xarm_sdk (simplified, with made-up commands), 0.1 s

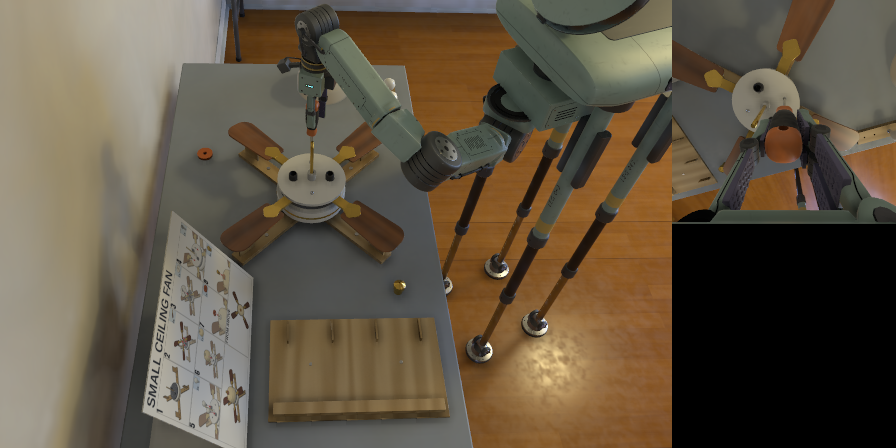R 656 -174 1049, 0 0 -100, -63 -78 0, 31. Base. Camera 1072 823 2042, -27 -54 -79, -92 39 5
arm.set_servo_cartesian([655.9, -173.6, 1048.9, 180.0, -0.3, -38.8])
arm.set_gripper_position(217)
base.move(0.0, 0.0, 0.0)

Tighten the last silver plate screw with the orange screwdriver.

arm.set_servo_cartesian([657.9, -173.5, 1046.9, 180.0, -0.3, -68.8])
arm.set_gripper_position(180)
